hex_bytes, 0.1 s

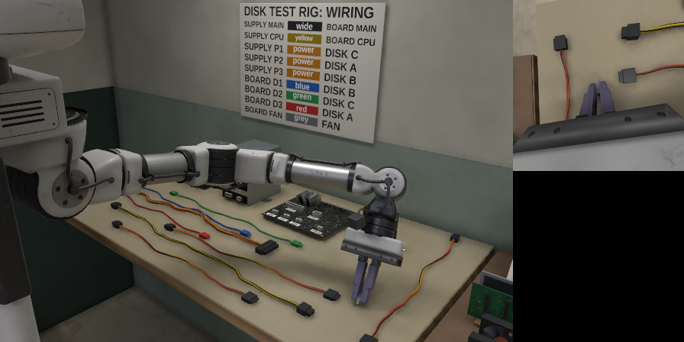R 202 532 757, -28 87 -42, -83 0 56, 8. Base. Camera 549, 0 34 94, 100 0 0

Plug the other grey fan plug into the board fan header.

8067FD75A7F68087FAFFF800800800
